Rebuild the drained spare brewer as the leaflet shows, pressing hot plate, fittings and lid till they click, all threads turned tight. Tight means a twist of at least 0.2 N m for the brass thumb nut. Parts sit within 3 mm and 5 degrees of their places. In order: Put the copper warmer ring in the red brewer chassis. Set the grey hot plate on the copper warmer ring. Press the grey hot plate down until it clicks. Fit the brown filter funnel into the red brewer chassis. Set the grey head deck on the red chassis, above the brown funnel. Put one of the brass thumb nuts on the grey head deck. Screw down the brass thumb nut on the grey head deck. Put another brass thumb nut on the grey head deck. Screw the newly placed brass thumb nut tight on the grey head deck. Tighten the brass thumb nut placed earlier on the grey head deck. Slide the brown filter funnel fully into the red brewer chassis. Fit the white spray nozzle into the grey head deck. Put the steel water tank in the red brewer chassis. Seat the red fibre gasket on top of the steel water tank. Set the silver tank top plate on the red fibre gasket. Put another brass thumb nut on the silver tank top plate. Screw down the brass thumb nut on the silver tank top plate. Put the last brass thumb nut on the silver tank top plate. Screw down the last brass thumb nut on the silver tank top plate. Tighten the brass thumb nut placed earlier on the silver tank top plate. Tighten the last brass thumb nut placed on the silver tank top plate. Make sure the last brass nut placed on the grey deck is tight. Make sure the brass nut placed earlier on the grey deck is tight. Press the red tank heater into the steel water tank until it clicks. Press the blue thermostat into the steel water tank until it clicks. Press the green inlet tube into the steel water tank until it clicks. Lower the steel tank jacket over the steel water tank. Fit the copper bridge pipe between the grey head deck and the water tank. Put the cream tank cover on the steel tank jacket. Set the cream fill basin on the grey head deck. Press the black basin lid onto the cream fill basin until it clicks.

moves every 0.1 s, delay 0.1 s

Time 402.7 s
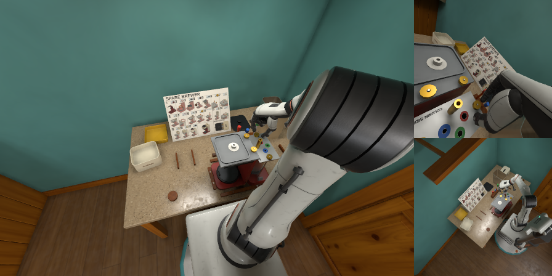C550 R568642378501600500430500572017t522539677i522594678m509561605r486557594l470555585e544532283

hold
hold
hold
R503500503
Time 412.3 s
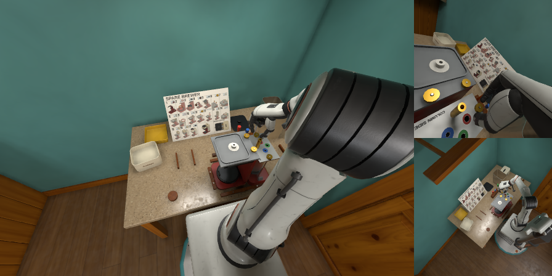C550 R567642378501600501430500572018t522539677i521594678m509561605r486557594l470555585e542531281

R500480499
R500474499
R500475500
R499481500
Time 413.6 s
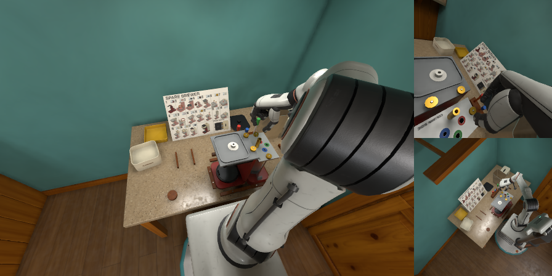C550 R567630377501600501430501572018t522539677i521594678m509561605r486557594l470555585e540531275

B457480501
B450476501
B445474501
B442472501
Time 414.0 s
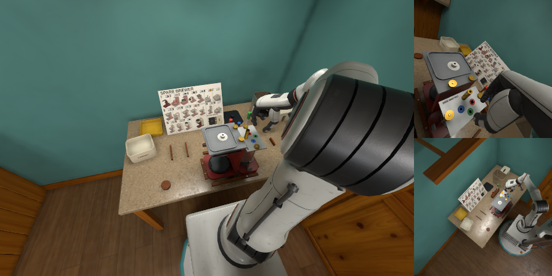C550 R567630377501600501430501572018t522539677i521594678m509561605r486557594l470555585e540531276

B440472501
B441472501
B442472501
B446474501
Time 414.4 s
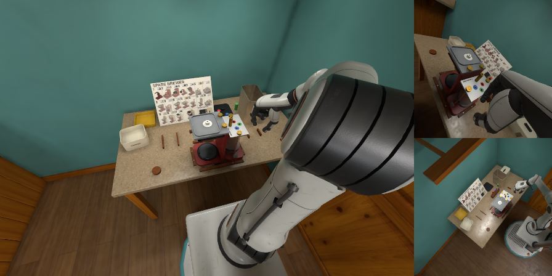C550 R567630377501600501430500572018t522539677i521594678m509561605r486557594l470555585e540531276

B450476501
B457480500
B465483500
B475488501
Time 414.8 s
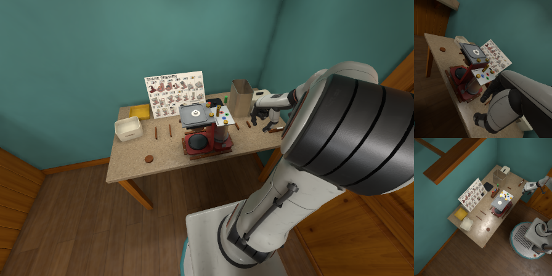C550 R567630377501600501430500572018t522539677i521594678m509561605r486557594l470555585e539531276

B485493501
hold
hold
hold
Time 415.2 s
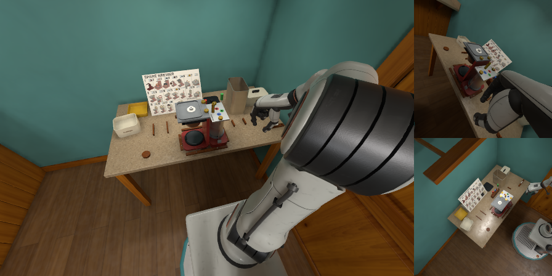C550 R567630378501600501430500572018t522539677i521594678m509561605r486557594l470555585e539531277

hold
hold
R497500501500502500500
R493500504500505500500
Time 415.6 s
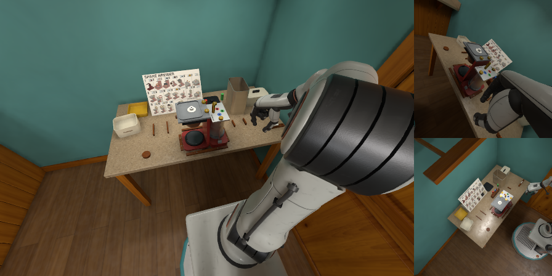C550 R567630377501600501430500572018t522539677i521594678m509561605r486557594l470555585e540531276

R488500508500508500500
R482501511500511500500
R478502514500515500500
R474502517501518500500
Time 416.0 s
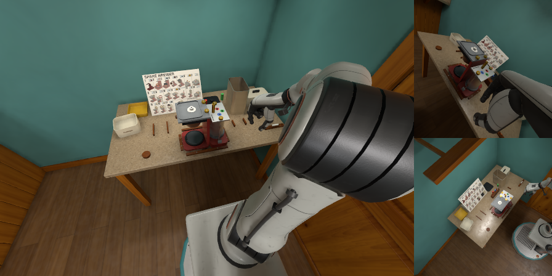C550 R562630381501600500439501579018t522539677i521594678m509561605r486557594l470555585e538530274

R473502518501518500500
R473501518501518499500
R473502517501519499500
R473502517501519500500
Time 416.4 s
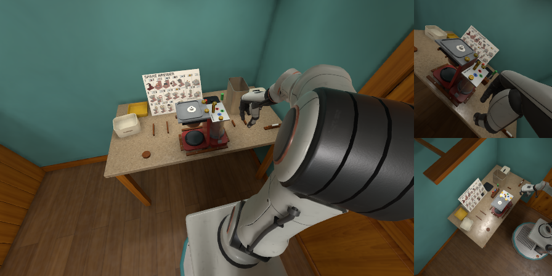C550 R551631389501600499462501593018t522539677i521594678m509561605r486557594l470555585e535530270

R475501516501517500500
R477501515501515500500
R478501515501514500500
R480501514501514500500
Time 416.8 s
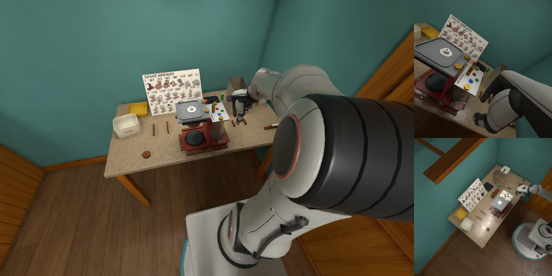C550 R540632396500600499488501599018t522539677i521594678m509561605r486557594l470555585e535530270

R480501513501514499500
R480502513501514499500
R479503514501514500500
R480505514501513500500
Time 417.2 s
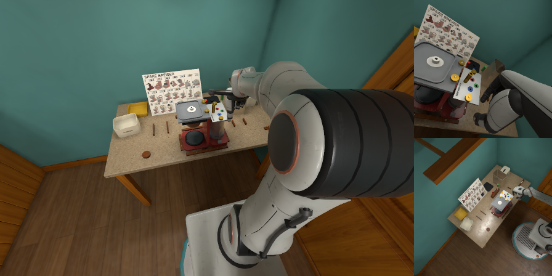C550 R531633402501600499509501600018t522539677i521594678m509561605r486557594l470555585e534530273

R483507512501512500500
R488508508501509500500
R493508504501505500500
R498506501500503500500
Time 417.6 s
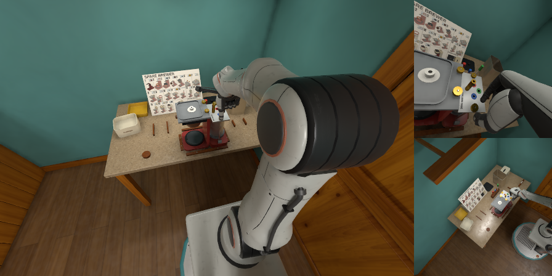C550 R524636407500600500526500597018t522539677i521594678m509561605r486557594l470555585e533531280

R500503500
hold
hold
R500503499
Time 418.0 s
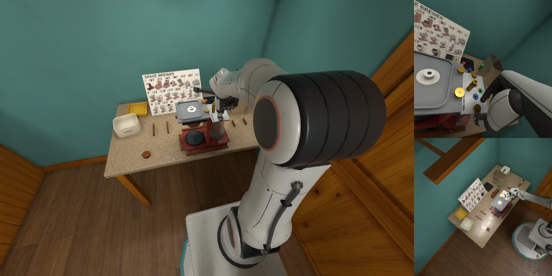C550 R523638408500600500528500596018t522539677i521594678m509561605r486557594l470555585e532531282

R500508500
R499511501500501501500
R499509501
R500505500
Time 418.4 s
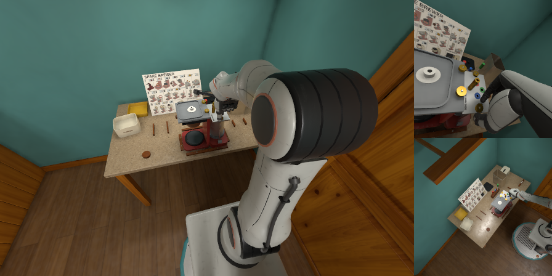C550 R522642408499600500529500596018t522539677i521594678m509561605r486557594l470555585e532531284

hold
hold
hold
R507499497
R513499496
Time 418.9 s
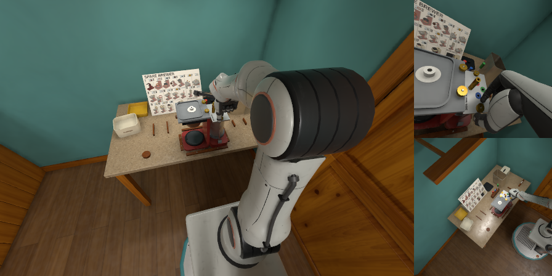C550 R522642408499600500529500596018t522539677i521594678m509561605r486557594l470555585e532532284

R515499502501500500500
R512499509
R498499510
R485500508
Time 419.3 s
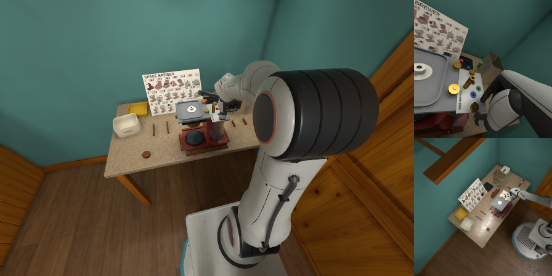C550 R527642410499600501529500596018t522539677i521594678m509561605r486557594l470555585e533532285

R478499507500500499500
R477499505t505503500
R481499492t506506499
R490499478t503505499
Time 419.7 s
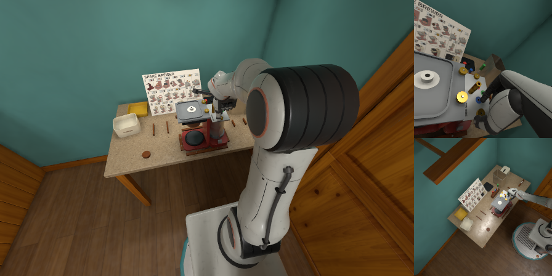C550 R520642412500600500529500596021t520535677i521594678m509561605r486557594l470555585e531532288

R504499478t500501500
R516499486
R523500492
R526501493
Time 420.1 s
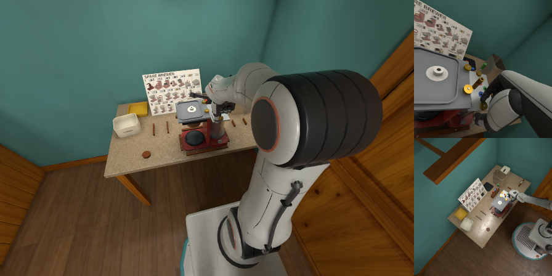C550 R520642406500600501529499596019t522539677i522597679m509562605r486557594l470555585e532531281

R520501506i500494499
R510499521i500496499
R496500521i500499500
R484500512
